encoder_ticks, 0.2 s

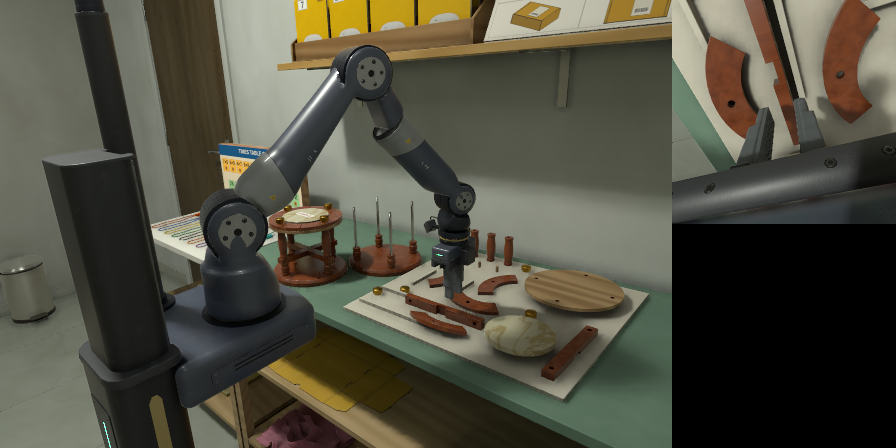R joints 24 52 85 0 42 -115, 492 -196 83, 0 0 -100, 100 1 0, 24. Torso joints 574. Base. Camera -372 -745 583, 65 70 -31, 72 -69 -7
2327,2644,3018,2050,2531,739,24,574,0,0,2048

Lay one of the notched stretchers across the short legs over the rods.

2328,2648,3019,2047,2524,742,24,574,0,0,2048
